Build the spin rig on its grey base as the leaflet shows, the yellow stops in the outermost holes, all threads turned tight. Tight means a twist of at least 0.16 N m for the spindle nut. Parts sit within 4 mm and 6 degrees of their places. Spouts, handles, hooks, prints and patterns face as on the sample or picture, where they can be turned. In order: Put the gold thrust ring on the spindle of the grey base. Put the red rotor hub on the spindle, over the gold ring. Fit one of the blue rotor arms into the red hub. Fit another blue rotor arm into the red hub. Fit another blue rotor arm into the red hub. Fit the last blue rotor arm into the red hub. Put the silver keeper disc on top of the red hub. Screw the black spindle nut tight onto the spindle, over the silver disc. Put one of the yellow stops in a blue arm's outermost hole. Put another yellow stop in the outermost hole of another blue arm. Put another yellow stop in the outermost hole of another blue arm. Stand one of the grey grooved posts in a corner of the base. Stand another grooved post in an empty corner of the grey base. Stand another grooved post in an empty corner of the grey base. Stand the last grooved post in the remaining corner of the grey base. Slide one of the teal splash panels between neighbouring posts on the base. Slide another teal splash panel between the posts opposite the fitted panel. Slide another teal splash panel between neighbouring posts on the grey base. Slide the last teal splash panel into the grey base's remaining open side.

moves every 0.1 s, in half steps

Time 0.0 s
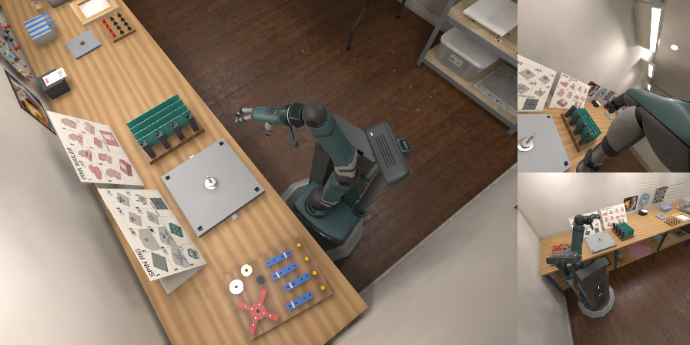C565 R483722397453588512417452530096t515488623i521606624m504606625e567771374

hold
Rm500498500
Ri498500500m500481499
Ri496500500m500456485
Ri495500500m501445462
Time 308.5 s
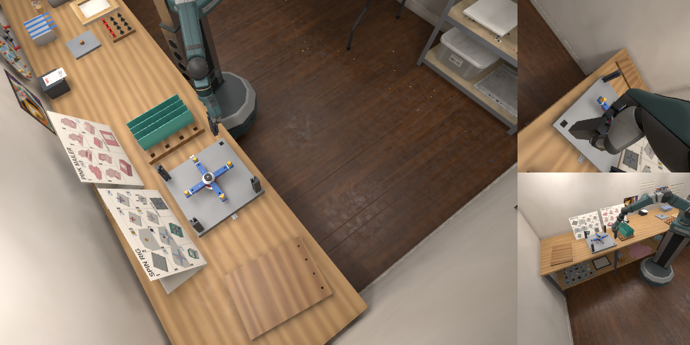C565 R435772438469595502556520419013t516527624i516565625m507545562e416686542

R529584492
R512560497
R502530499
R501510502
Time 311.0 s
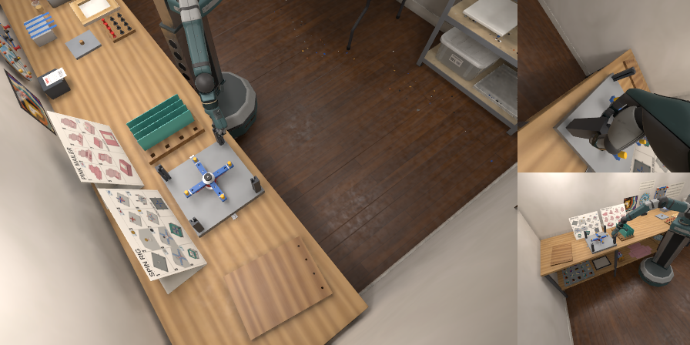C565 R435791437468594495559516421012t516527624i518563625m507545563e418697538

R499530504m500500499
R499532502
R499530502
R499526502
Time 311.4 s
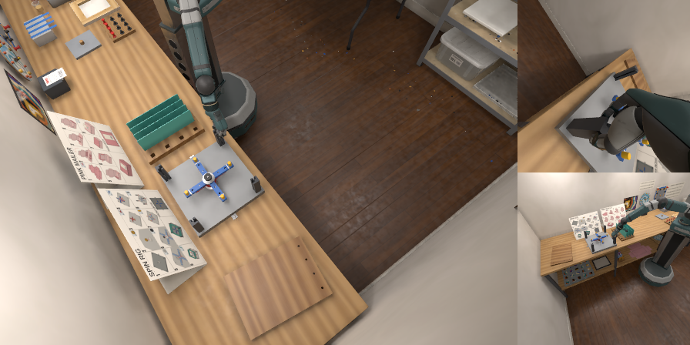C565 R435794437468594494559516421012t516527624i518563625m507545562e418699538

hold
hold
R501508502
R501500502t502521494i501479492
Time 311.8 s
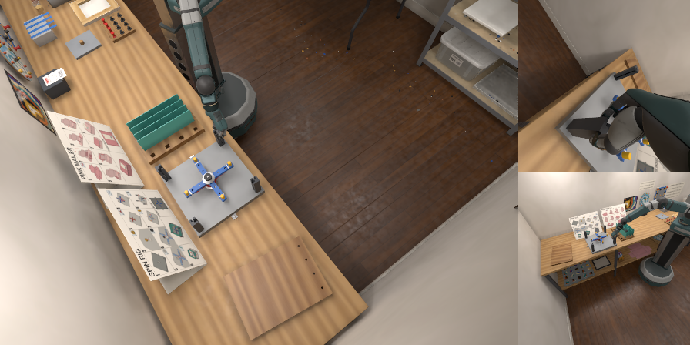C565 R435794437468594495559516421012t516527624i518563625m507545562e418699537

Rt501507498i500493498
R500502500t500499500i501501500
R500500500t500497500i501503500
R500498500t500496500i501505500
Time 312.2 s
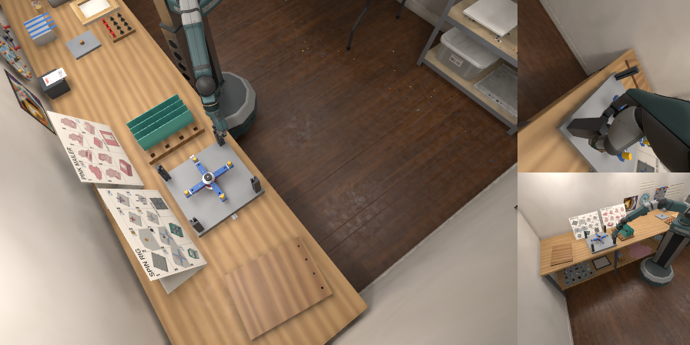C565 R435794437467594495559517421016t516524624i518566625m507545562e418699537

R500488500t500490500i500512500m500499505
R500476500t500492500i499511500m500499506
R500466500t500495500i498507500m500500506
R500458500m500500506
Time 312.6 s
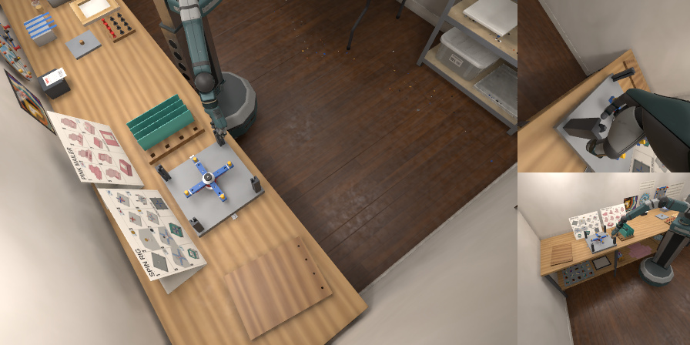C565 R435788437467594495559517421030t516516624i516577625m507544569e418696538

R500460500m500500506
R500464500i499500500
R499480502
hold
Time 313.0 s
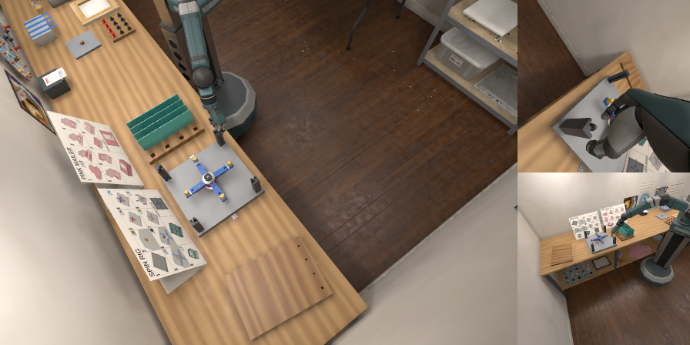C565 R435782437467594495559517421030t516516624i515578625m507544574e417692540

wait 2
Ri500501500m500500501
Rt499494501i502508501m499501511
Rt499484501i505519501m498514535
Rt500477499i506521500m499537546
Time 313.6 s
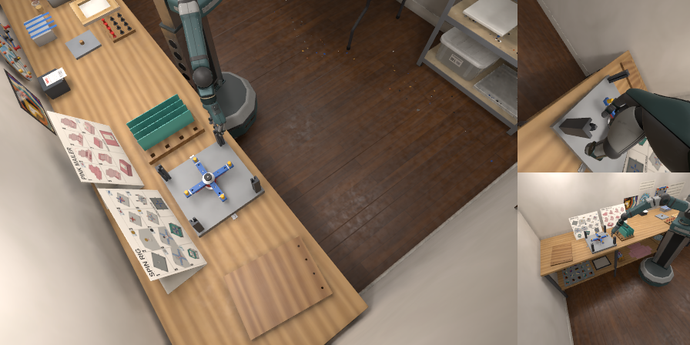C565 R435782437467594496559517421042t515509625i517587627m505545590e417692540

Rt500479498i506518498m501557536
Ri504510498m502542517
Rm501526502
Rm500512499
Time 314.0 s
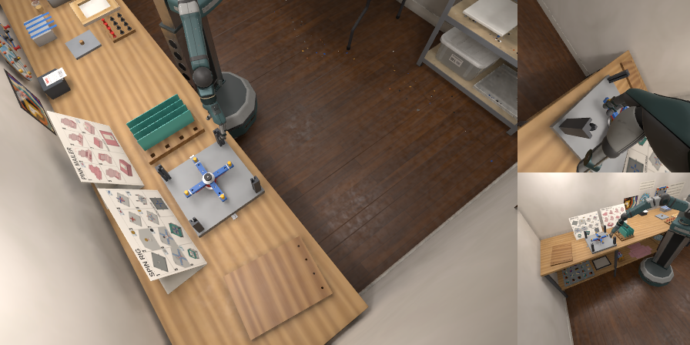C565 R435782437467594495559517421096t515488623i523605625m506599627e417692540

hold
R500498500t500510501i500494500m500495499
R490488503498500501500t500516502i500488501m500489500
R477480508494498502500t500515501i501487500m500489500
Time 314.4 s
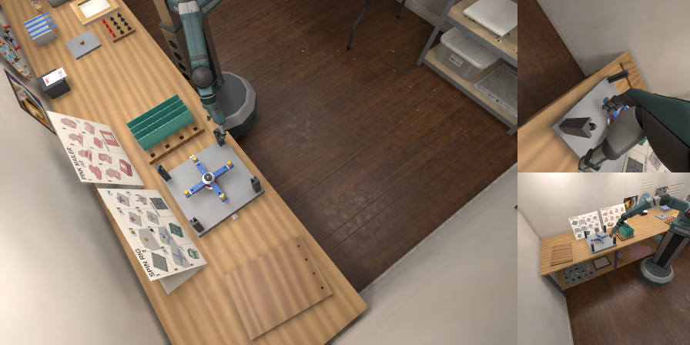C565 R435781437467594495559516421086t515497624i523597625m506599625e417691540

R447484518487496506500t500511500i501489500m500488500
R420494528481496507500t500510500i500489500m500488500
R401500533480498510500t500512500i500488500m500488500
R392502536478498512500t500511500i500488500m500488500
